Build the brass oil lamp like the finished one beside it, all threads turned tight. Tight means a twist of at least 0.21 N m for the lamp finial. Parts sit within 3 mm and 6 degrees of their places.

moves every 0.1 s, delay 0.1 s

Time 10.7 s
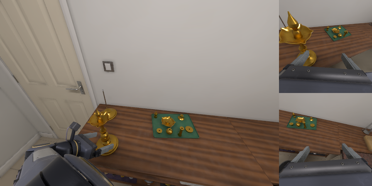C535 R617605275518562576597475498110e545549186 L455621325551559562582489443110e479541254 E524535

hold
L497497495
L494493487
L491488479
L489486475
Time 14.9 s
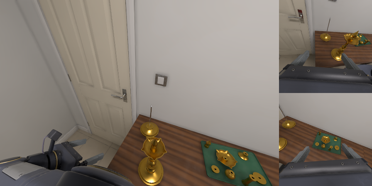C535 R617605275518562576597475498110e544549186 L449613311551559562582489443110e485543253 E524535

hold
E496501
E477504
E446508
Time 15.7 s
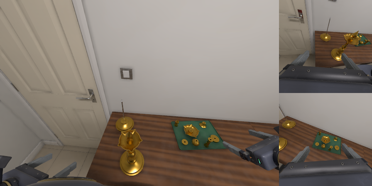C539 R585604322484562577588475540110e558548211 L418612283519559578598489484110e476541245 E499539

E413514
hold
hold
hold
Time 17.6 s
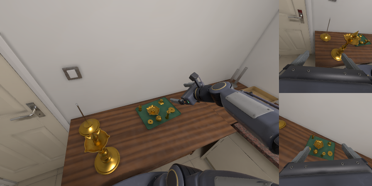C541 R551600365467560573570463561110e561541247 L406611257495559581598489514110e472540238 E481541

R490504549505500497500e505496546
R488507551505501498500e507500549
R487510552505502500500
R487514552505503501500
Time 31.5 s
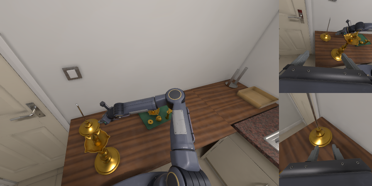C541 R435664366433571522531500595044e552597347 L406611257495559580598489514110e472540238 E481541

R552493522500501500509e547498488
R552493523e546502486
R550493523500501499503e544507485
R551494523
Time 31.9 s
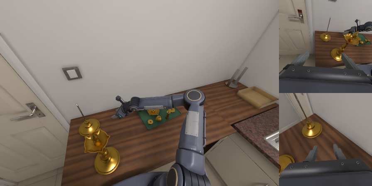C541 R455661374433571523533500595053e567597342 L406611257495559580598489514110e472540238 E481541

R552494523
R551494523
R550494522500501499505
R551494523
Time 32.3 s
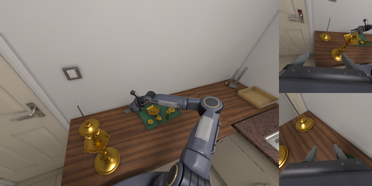C541 R480658386434572523534500594061e587604333 L406611257495559580598489514110e472540238 E481541

R550494522500501500500
R552495522500501500500
R551497519500501499504
R552498518
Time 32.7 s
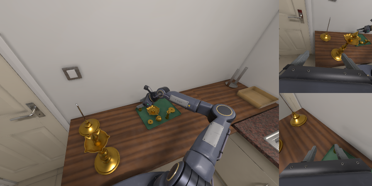C541 R502656395435572524535500594065e597609325 L406611257495559580598489514110e472540238 E481541

R553500516500501500500
R553503514500501500500
R554505512500501499500
R553507509500501499500
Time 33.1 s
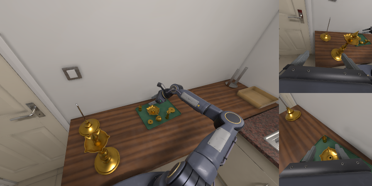C541 R523657402435572525536500593065e602613321 L406611257495559580598489514110e472540238 E481541

R554510506500501499503
R554513504
R552515503500501500504
R550520502500502500500
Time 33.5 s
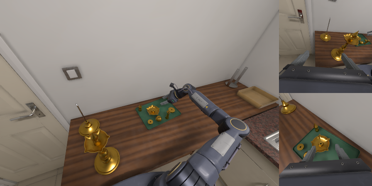C541 R550662405436573525537500593069e607619314 L406611257495559580598489514110e472540238 E481541

R546524501
R534527501
R518525500
R507515500
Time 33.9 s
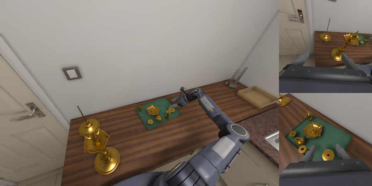C541 R567673406436573526539500592069e608626313 L406611257495559580598489514110e471540238 E481541

R502504499
hold
hold
hold
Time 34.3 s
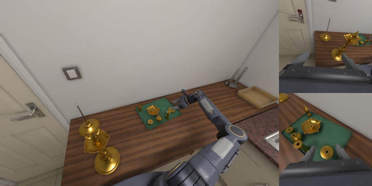C541 R568676406437573526539500592069e608627313 L406611257495559580598489514110e471540238 E481541

hold
hold
R498498499
hold
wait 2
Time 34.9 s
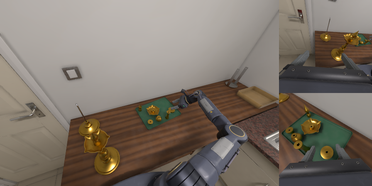C541 R568676406437573526539500592069e608627313 L406611257495559580598489514110e472540238 E481541

R500511500
R500522501500500499500
R499526501
R499524500
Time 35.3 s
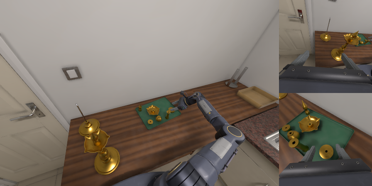C541 R568683407437573526539500592069e606631314 L406611257495559580598489514110e472540238 E481541

R499518499
R499512499
R499506499
hold
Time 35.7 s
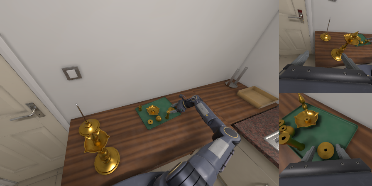C541 R567690407437573526539500592069e606634314 L406611257495559580598489514110e472540238 E481541

hold
R500498499500501500460
R500499499500501500460
R500499499500500500460
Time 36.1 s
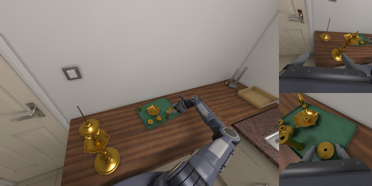C541 R568690407437573527539500592069e606634314 L406611257495559580598489514110e472540238 E481541

hold
hold
R499499499500500500460
R499499499500500500490
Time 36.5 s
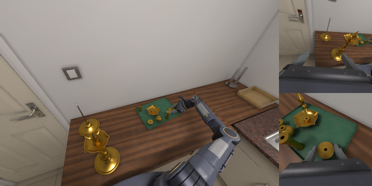C541 R568690407437573527539500592057e605634314 L406611257495559580598489514110e472540238 E481541

R499499499500500500490
R499499499500500500490
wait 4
R497484499
R493468499
R483457498
R472456497501499500500
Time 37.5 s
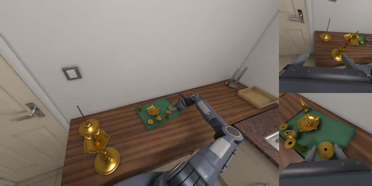C542 R564679407437573526539500592057e607628313 L406611257495559580598489514110e471540238 E481541

R463462497
R456467498
R454471497500499500500
R454471497
